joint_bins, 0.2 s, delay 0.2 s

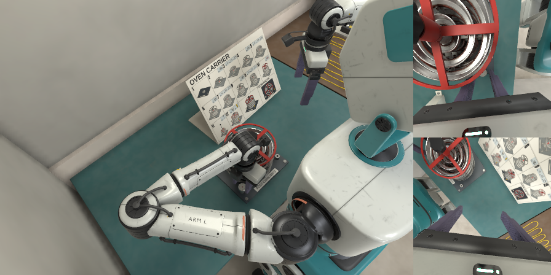R joints 123 43 -95 114 -61 96 19, 365 -165 263, 0 0 -100, 78 -62 0, 116. L joints 93 48 -98 141 87 -85 14, 278 159 73, 0 0 -100, -98 -21 0, 41. Torso joints 385. Base. Camera 31 403 895, 49 -27 -83, -58 -81 -8

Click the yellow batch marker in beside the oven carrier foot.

128 128 128 128 128 128 128 230 133 160 134 124 137 119 116 83 128 128 128 128
